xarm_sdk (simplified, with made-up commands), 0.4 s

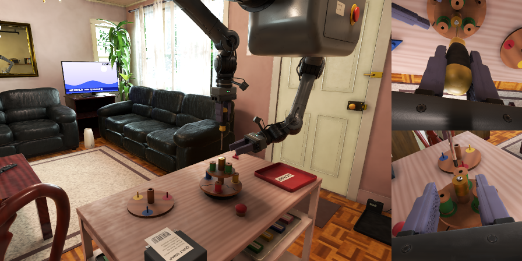R 285 -116 987, 40 88 -26, 91 -42 0, 47. L 313 -59 1125, 1 0 -100, 9 100 0, 28. Base. Camera -292 661 1330, 70 -66 -27, -69 -73 1
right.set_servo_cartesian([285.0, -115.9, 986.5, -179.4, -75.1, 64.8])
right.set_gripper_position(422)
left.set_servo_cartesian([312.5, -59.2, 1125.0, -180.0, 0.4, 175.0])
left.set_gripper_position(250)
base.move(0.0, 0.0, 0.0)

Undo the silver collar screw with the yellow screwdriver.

right.set_servo_cartesian([285.0, -115.8, 986.7, -179.4, -75.1, 64.8])
left.set_servo_cartesian([312.8, -60.4, 1102.5, -179.5, 0.2, 181.9])
left.set_gripper_position(162)
